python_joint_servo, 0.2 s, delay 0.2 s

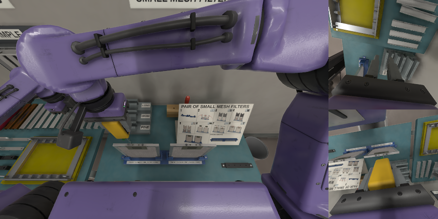R joints 145 -4 82 92 -6 -96 114, 270 137 1151, 0 -1 -100, -4 100 -1, 46. L joints 127 91 63 117 -43 -124 -20, 401 415 1011, 0 0 -100, 100 0 0, 26. Torso joints 745. Base. Head 0 55. Camera 122 0 1451, 57 0 -82, 0 -100 0
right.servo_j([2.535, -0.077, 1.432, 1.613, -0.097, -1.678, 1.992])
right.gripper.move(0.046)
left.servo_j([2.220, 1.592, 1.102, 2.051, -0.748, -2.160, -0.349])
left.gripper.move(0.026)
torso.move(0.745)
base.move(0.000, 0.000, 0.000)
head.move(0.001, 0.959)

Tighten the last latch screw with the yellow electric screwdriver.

right.servo_j([2.530, -0.140, 1.424, 1.557, -0.101, -1.661, 2.012])
right.gripper.move(0.036)
left.servo_j([2.220, 1.595, 1.101, 2.051, -0.749, -2.158, -0.351])
head.move(0.000, 0.959)
